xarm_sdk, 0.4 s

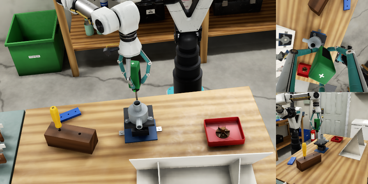R 548 -274 223, 4 1 -100, -97 24 -3, 38, tips 0 -21 198, 22 15 198, -25 14 198. Camera 1637 -219 1198, -73 -3 -68, 4 100 -8
arm.set_servo_cartesian([547.9, -274.4, 223.1, -178.1, 1.1, -103.7])
arm.set_gripper_position(185)
arm.move_thumb(0.0, -20.6, 198.0)
arm.move_index(22.2, 15.1, 198.3)
arm.move_middle(-25.4, 13.5, 198.3)

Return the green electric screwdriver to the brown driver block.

arm.set_servo_cartesian([547.8, -274.1, 231.3, -178.1, 1.1, -103.7])
arm.set_gripper_position(112)
arm.move_thumb(0.0, -1.5, 192.0)
arm.move_index(-28.8, -4.9, 173.3)
arm.move_middle(30.6, -2.8, 172.3)
